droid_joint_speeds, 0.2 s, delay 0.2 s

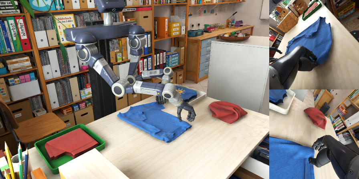R joints -22 51 0 39 26 -63 -47, 620 95 61, -1 -1 -100, 45 89 -1, 36, tips 15 21 124, 21 72 125, 4 72 125, -13 73 121, -27 75 109. L joints 17 -7 13 108 39 -107 -97, 316 219 27, 1 0 -100, -24 97 0, 0, tips 16 -43 125, 23 -56 126, 3 -46 124, -12 -47 122, -28 -49 109. Torso joints 576. Base. Camera 1236 -836 717, -69 61 -38, 68 74 -5

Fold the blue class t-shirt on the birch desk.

[-0.06, 0.12, -0.02, -0.31, -0.04, 0.21, 0.02, 0.62, 0.000, 0.000, 0.000, 0.000, 0.000, 0.000, 0.000, 0.000, 0.000, 0.000, 0.000, 0.000, 0.000, 0.000, 0.000, 0.00, 0.00, 0.00, 0.00, 0.00, 0.00, 0.00, 1.00, 0.000, 0.000, 0.000, 0.000, 0.000, 0.000, 0.000, 0.000, 0.000, 0.000, 0.000, 0.000, 0.000, 0.000, 0.000, 0.000, 0.000, 0.000, 0.00]
